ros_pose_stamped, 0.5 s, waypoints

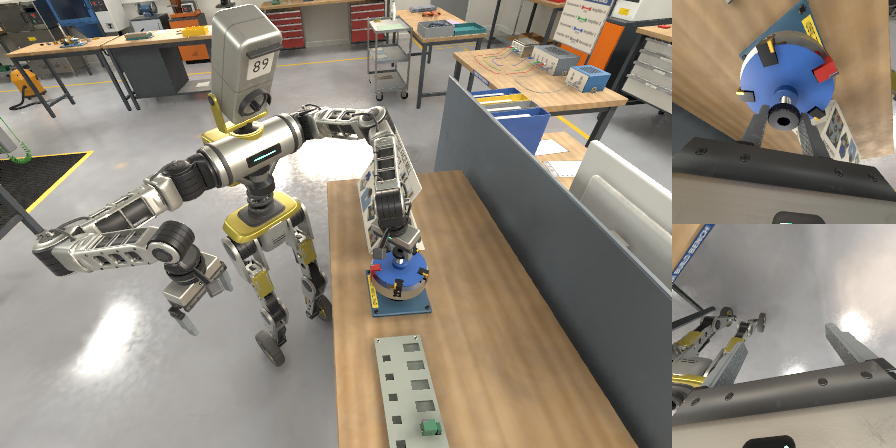R 360 -349 1102, 0 0 -100, 39 -92 0, 110. L 545 95 1063, -1 29 -96, -100 -4 0, 41. Base. Camera 865 -388 1688, -57 48 -67, 69 72 -7
right_pose: {position: {x: 0.3598, y: -0.3493, z: 1.1018}, orientation: {x: 0.980, y: 0.199, z: 0.000, w: 0.001}}
right_gripper: {position: 0.1095}
left_pose: {position: {x: 0.5446, y: 0.0950, z: 1.0633}, orientation: {x: -0.714, y: 0.685, z: 0.105, w: 0.103}}
left_gripper: {position: 0.0411}
base: {forward: 0.0000, left: 0.0000, turn_left: 0.000}

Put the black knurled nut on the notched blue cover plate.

left_pose: {position: {x: 0.5445, y: 0.0950, z: 1.0445}, orientation: {x: -0.714, y: 0.685, z: 0.106, w: 0.104}}
left_gripper: {position: 0.0311}
base: {forward: -0.0003, left: 0.0000, turn_left: 0.000}
